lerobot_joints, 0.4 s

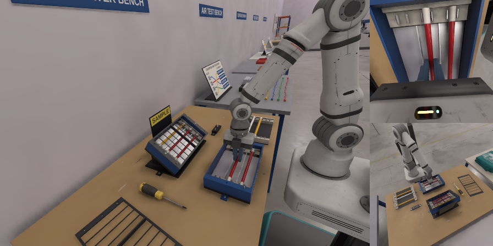R joints -29 10 135 0 36 -66, 362 170 49, -1 0 -100, -100 -9 1, 10. Torso joints 445. Base. Camera 186 752 532, 53 -71 -46, -82 -56 -8
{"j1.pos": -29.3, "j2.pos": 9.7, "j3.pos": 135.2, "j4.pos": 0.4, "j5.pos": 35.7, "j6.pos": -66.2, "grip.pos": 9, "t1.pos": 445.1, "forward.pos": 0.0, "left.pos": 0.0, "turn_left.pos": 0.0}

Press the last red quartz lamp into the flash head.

{"j1.pos": -29.3, "j2.pos": 11.8, "j3.pos": 135.7, "j4.pos": 0.4, "j5.pos": 33.2, "j6.pos": -66.2, "grip.pos": 0, "t1.pos": 444.6, "forward.pos": 0.2, "left.pos": 0.0, "turn_left.pos": 0.0}
